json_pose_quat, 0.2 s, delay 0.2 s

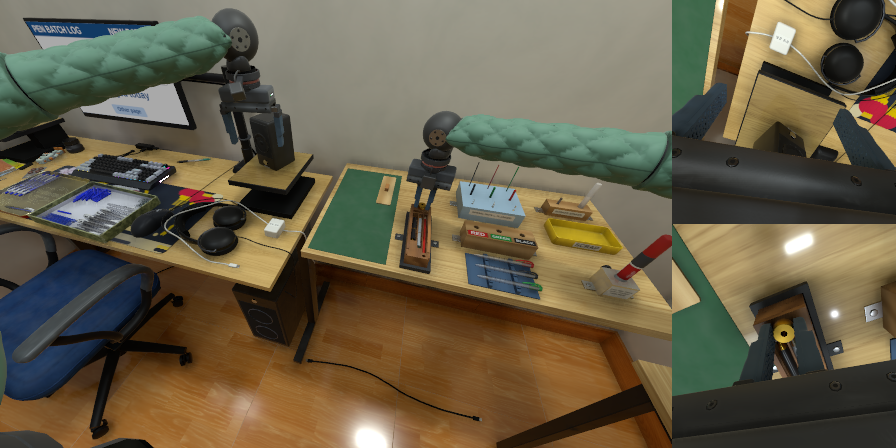R 751 -160 64, 0 0 -100, -30 -95 0, 21. L 734 286 236, 0 0 -100, 0 100 0, 110. Camera 147 12 507, 74 9 -67, 13 -99 0
{"right": {"position": [0.751, -0.160, 0.064], "rotation": [0.001, 0.989, -0.151, 0.001], "gripper": 0.021}, "left": {"position": [0.734, 0.286, 0.236], "rotation": [0.001, 0.000, -1.000, 0.000], "gripper": 0.110}}

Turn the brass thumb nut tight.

{"right": {"position": [0.751, -0.159, 0.063], "rotation": [-0.001, 0.836, -0.549, 0.000], "gripper": 0.000}, "left": {"position": [0.733, 0.286, 0.236], "rotation": [0.001, 0.001, -1.000, -0.001]}}
